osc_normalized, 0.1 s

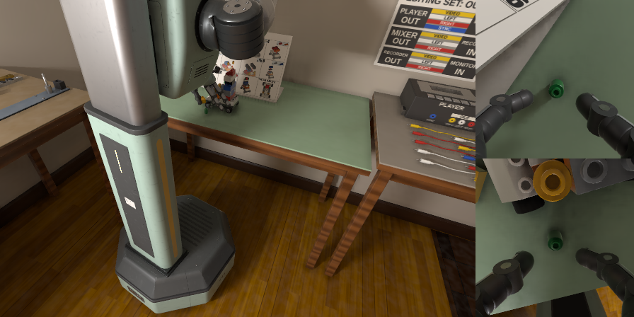R 279 30 789, 1 -5 -100, -1 -100 5, 36, tips 0 -28 145, 23 102 129, 0 26 147, -23 103 129. L 550 297 789, -8 -16 -98, -70 71 -6, 37, tips 0 28 145, 23 -103 129, 0 -26 147, -23 -102 129. Base. Camera -510 -574 1299, 68 37 -63, 52 -85 7

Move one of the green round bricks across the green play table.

[0.000, 0.000, 0.000, 0.000, 0.000, 0.000, 0.42, 0.000, 0.000, 0.000, 0.000, 0.000, 0.000, 0.000, 0.000, 0.000, 0.000, 0.000, 0.000, -0.002, 0.005, -0.038, -0.001, 0.001, 0.014, 0.46, 0.000, -0.011, 0.000, 0.000, 0.000, 0.000, 0.000, 0.018, 0.000, 0.000, 0.000, 0.000, 0.000, 0.000, 0.000]
